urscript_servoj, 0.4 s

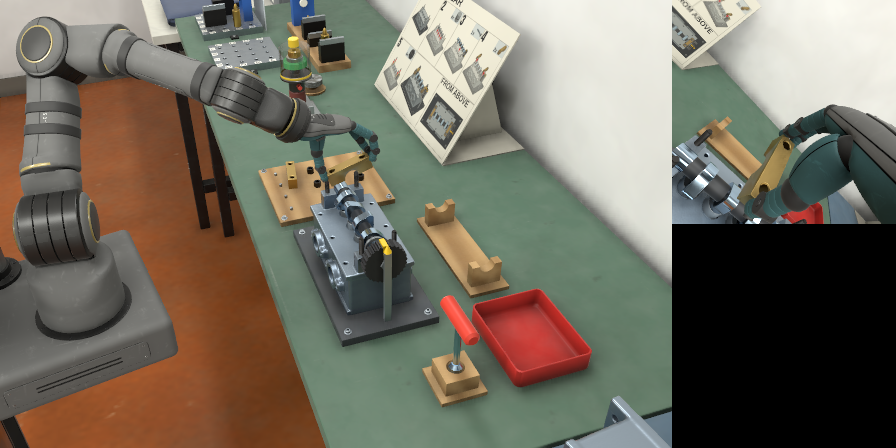R joints 106 -43 66 123 88 48 -68, 489 -99 205, 28 -6 -96, 95 -16 28, 68, tips 13 0 105, 20 82 107, 5 79 105. Torso joints 516. Base. Camera 54 -957 784, 35 73 -59, 89 -46 -4
servoj([1.8436, -0.7558, 1.1588, 2.1405, 1.5386, 0.8431, -1.1807])
rq_move(39)
set_thumb([0.013, 0.000, 0.105])
set_index([0.020, 0.082, 0.107])
set_middle([0.005, 0.079, 0.105])
set_torso([0.516])
set_base([0.000, 0.000, 0.0000])

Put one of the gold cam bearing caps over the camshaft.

servoj([2.4884, -0.6434, 1.5322, 1.7870, 1.2399, 1.0490, -1.1054])
rq_move(86)
set_thumb([0.013, 0.016, 0.106])
set_index([0.019, 0.078, 0.107])
set_middle([0.005, 0.069, 0.105])
